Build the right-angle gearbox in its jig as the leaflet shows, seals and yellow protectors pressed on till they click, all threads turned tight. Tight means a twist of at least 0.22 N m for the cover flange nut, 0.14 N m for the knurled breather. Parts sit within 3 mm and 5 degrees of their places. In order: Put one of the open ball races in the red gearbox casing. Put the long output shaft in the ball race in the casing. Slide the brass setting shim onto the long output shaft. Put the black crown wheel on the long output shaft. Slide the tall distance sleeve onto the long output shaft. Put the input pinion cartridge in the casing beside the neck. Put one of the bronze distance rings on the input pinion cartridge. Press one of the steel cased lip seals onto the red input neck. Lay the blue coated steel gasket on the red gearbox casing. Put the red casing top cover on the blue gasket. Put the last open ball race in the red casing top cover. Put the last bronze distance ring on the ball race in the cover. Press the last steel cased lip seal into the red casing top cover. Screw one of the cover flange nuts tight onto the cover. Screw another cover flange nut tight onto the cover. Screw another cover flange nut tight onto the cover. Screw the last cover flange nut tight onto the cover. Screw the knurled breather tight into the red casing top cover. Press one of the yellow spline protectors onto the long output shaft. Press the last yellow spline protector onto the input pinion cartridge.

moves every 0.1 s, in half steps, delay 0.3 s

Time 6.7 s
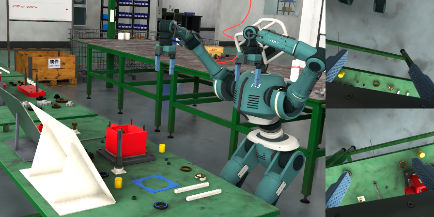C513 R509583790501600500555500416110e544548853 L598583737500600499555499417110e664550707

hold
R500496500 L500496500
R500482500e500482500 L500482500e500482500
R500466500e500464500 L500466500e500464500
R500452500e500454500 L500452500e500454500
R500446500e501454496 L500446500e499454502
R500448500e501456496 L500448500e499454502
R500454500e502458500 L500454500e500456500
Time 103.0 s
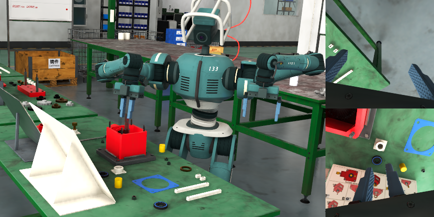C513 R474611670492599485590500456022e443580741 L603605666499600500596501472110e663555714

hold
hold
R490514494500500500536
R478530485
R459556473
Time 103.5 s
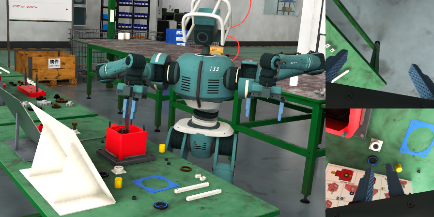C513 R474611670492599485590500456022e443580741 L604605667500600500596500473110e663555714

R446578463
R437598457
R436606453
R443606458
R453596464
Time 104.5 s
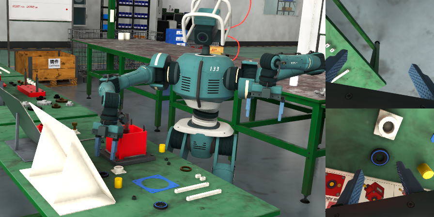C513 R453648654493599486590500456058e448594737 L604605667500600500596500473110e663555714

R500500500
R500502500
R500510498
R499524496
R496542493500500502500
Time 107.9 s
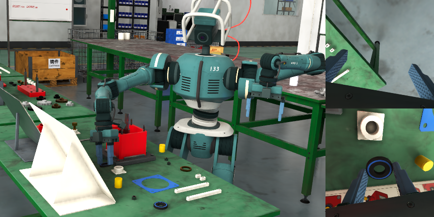C513 R456649653518594473567468433045e444599743 L604605667500600500596500473110e663555714

R544422521508548420500
R545422524513542417500
R545420526517536416500
R543422527524532416500
R544422529528526416500
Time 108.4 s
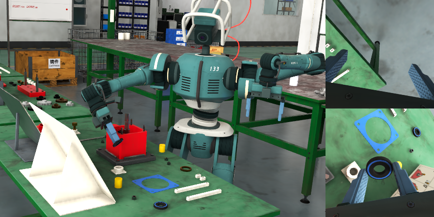C513 R467628658560568458497449414045e436603756 L604605667500600500596500473110e663555714

R542424529530518417500
R532440523525510432500
R524456517519506450500
R514478509510502473500
hold
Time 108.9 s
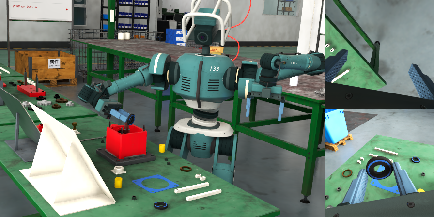C513 R478608666585526454455491411045e433610764 L604605667500600500596500473110e663555714

R500500500
R500500500
B500500499
B499498492
B496495479
B494491464
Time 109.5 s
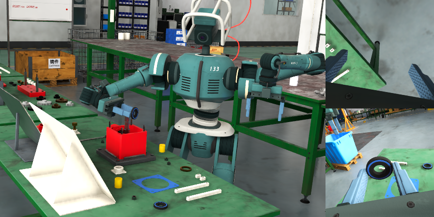C513 R479605667587517454454500411045e433611766 L604605667500600500596500473110e663555714

B492488451
B490485440
B488483431
B487482426
B487483425
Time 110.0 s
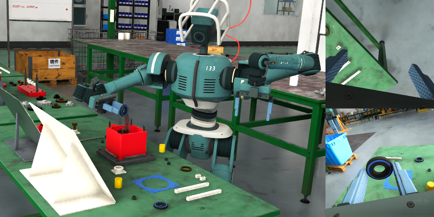C513 R463605681581518445444500417045e427611788 L586605666500600500592500462110e647555705

B487483428
B488484434
B490486442
B492489454
B495493467
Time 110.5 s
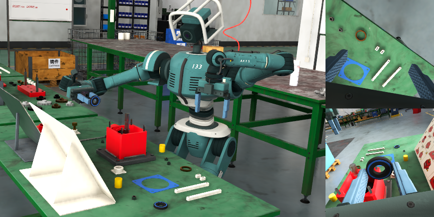C513 R431605719564518425424500435045e425611832 L546605672500600500579500439110e615554694

B497496482
hold
hold
hold
hold
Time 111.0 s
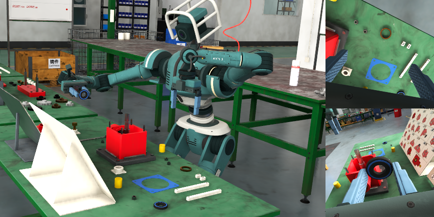C513 R419605741554518417416500446045e427611849 L527605679500600500570500429110e602554692

hold
R509514504
R522532507
R538560514
R554582518
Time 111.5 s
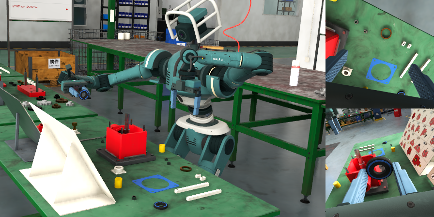C513 R420606740554518418416500445045e428612849 L528605679500600500570500429110e602554692

R566602520
R572608518500498500500
R571604514
R568592509
R553564500
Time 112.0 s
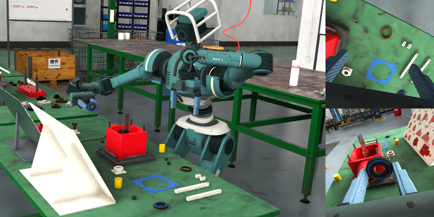C513 R432625745554517417416500446045e434621859 L528605679500600500570500429110e602555692

R535538492
R517516492
hold
hold
hold
